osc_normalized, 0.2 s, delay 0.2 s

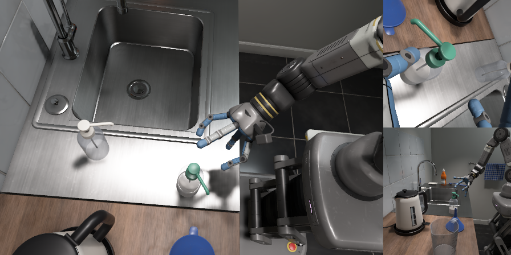R 385 -5 1093, 65 50 -57, 61 -80 -1, 79, tips 0 -46 123, 94 0 110, 0 46 123, -95 0 110. Camera 477 227 1681, -6 -43 -90, -99 -6 10

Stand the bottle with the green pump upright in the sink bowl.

[0.000, 0.000, 0.000, 0.000, 0.000, 0.000, 0.18, 0.000, 0.074, -0.016, -0.013, 0.000, 0.008, 0.000, -0.091, -0.022, 0.011, 0.000, 0.006]
